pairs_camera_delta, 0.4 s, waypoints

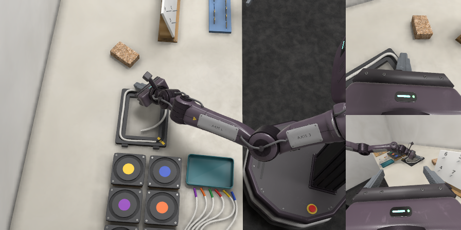R 218 -424 1603, -53 81 -25, -82 -43 37, 110. L -129 -107 1649, -58 -26 77, 71 -62 33, 0. Camera 1467, 3 -44 -90

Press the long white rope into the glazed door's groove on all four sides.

R: position x=+1 y=+0 z=-1 rotation rx=+0.1 ry=+0.0 rz=+0.0 | L: position x=-4 y=+14 z=-5 grip=+1
